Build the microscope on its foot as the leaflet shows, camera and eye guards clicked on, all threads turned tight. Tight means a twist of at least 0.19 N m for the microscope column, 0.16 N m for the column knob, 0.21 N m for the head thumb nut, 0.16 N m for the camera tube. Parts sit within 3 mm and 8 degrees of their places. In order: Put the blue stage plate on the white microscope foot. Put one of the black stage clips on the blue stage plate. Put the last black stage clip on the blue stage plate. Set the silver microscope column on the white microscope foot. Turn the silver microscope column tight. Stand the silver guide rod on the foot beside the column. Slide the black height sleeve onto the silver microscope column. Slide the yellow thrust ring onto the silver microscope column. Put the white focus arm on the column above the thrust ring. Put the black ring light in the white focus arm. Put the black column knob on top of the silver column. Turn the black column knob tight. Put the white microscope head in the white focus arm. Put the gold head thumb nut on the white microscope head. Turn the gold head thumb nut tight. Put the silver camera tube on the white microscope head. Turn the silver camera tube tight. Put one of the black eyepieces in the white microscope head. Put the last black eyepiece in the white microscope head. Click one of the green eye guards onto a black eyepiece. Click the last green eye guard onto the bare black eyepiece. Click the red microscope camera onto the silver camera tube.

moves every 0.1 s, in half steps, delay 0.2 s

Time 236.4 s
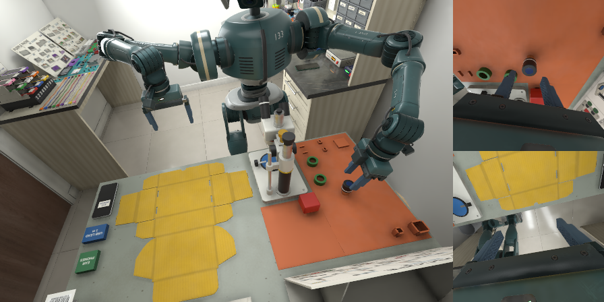C547 R440607386499600500401499485110e391558443 L575649345474597504487500401051e619580411

hold
L500514500
L500530500
L499540502
L500538500
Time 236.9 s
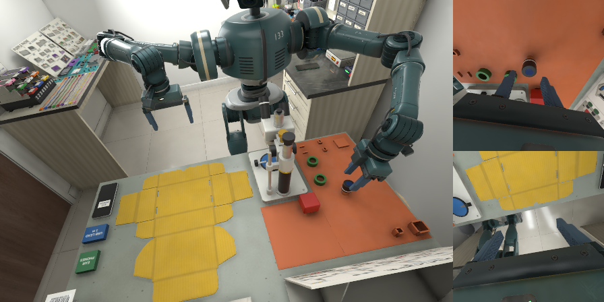C547 R440607386499600500401499485110e391558443 L576652345474597503487500401051e619582410

L500530500
L500520500
L500512500
L500504500
